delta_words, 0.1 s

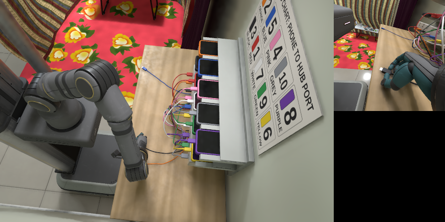R -101 834 284, -42 87 27, 52 -2 85, 6, tips 15 26 90, 15 52 91, 6 37 63. Base. Camera 832, 4 89 46, 100 -4 0

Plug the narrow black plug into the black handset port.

R up 5 tipaway 0 close 3t499501500i500495500m500500500 B500500500
